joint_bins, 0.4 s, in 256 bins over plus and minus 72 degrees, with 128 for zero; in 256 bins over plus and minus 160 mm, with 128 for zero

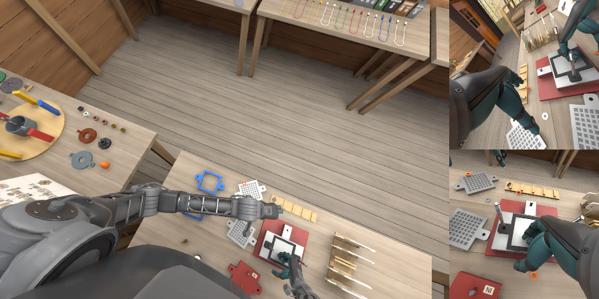R joints 28 77 -120 117 -37 -36 147, 93 -300 66, -28 37 -89, 91 -19 -37, 54, tips 15 11 125, 21 83 125, 4 77 124, -12 74 120. L joints 10 10 -69 100 11 -56 4, 262 -152 137, 0 0 -100, -40 92 0, 96, tips 15 12 123, 21 -106 124, 4 -106 125, -13 -107 122. Torso joints 667. Base. Camera 208 24 923, 30 15 -94, 44 -90 0

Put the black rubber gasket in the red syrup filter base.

128 128 128 129 129 128 127 156 128 129 128 128 127 128 128 131 129 128 131 128 128 128 128 128 128 128 128 255 128 128 128 128 128 128 128 128 128 128 128 128 128 128 128 128
